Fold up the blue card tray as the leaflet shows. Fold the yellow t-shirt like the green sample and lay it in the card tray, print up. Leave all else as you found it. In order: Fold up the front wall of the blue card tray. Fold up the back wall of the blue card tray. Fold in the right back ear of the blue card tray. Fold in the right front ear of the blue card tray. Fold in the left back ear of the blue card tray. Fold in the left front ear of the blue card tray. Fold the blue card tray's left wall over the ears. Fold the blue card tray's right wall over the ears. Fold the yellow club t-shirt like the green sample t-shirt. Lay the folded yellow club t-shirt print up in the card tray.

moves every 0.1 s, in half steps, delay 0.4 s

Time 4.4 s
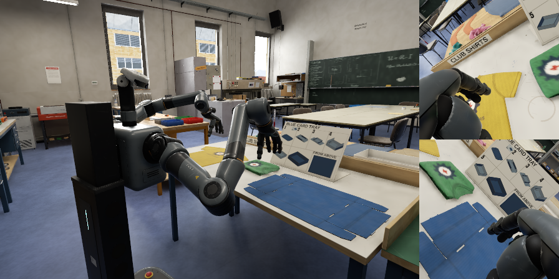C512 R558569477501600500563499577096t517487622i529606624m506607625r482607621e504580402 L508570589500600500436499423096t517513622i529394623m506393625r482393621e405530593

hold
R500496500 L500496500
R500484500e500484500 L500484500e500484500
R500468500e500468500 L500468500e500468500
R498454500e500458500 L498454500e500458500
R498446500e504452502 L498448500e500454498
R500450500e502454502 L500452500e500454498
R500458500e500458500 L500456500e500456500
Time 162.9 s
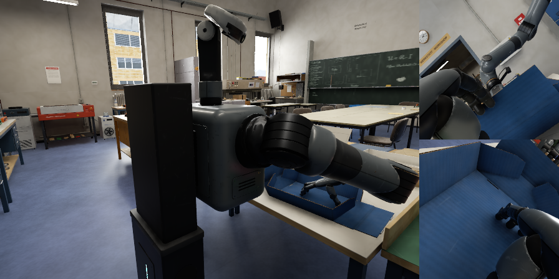C512 R621626473500600501436500577096t517463606i532630606m506631607r480630604e607560377 L573602526546570445455571554051t517487624i527419625m506419624r484419621e474568518

L515506488
L515500486
L515498486
L517496486e500494504
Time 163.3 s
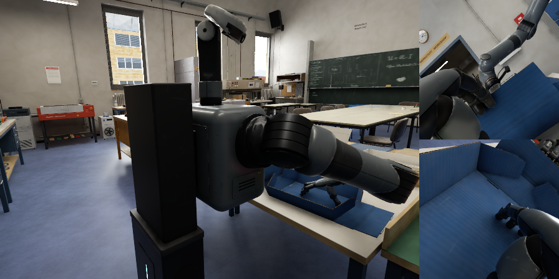C512 R621626473500600501436500577096t517463606i532630606m506631607r480630604e607560377 L574604524546570445455571554052t517487624i527419625m506419624r484419621e474569518

L518498484
L520498482m500500501
L522500480
L522500480
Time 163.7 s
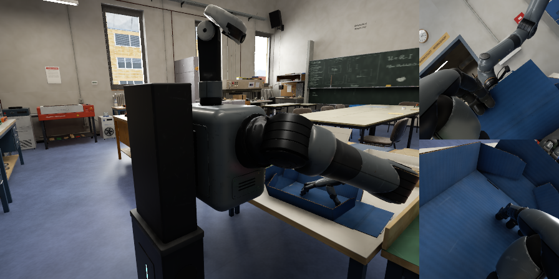C512 R621626473500600501436500577096t517463606i532630606m506631607r480630604e607560377 L577603521546570445455571554052t517487624i527419625m506419624r484419621e475570517

L524500479
L522500480m500500499
Rm500494504 L518502482i500499500
L515504486
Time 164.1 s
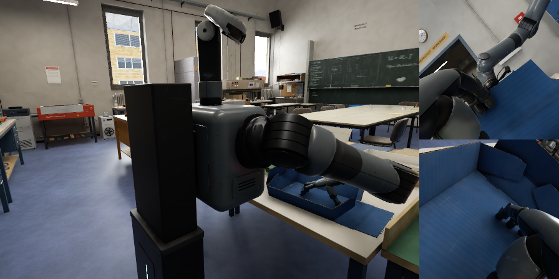C512 R621626473500600501436500577096t517463606i532630606m506631607r480630604e607560377 L581602517545570445455571554052t517487624i527420625m506419625r484419621e476569518

L513506489i500498500
L513508491
L513510491502500502500
L513510491504500504500
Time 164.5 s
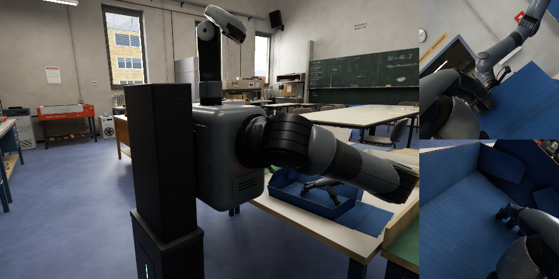C512 R621626473500600501436500577096t517463606i532630606m506631607r480630604e607560377 L585602512546570445455571554051t517487624i527420625m506419624r484419621e477570517

Rt500508506 L513508491504500504500
L511508493502500504500
L508508495
hold
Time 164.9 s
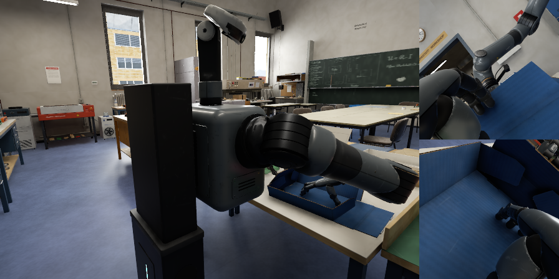C512 R621626473500600501436500577096t517463606i532630606m506631607r480630604e607560377 L587603510545571446454570555052t517487624i527418625m506419624r484419621e478571516

hold
hold
L506502499498500498500t500506500i501494501m500494501r499495500
L508500497493500495500t500511500i501488500m500490500r499490500
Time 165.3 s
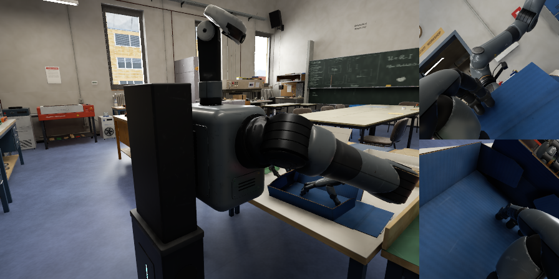C512 R621626473500600501436500577096t517463606i532630606m506631607r480630604e607560377 L588604508544573447453569556052t517487624i527418625m506419624r484419621e479571516

L508498495491500493500i501487500m500491500
L508498495493498493500m500494500
L510498497493498493500i500500499m500496500
L508498497491500495500i500503500m500497500
L506500499
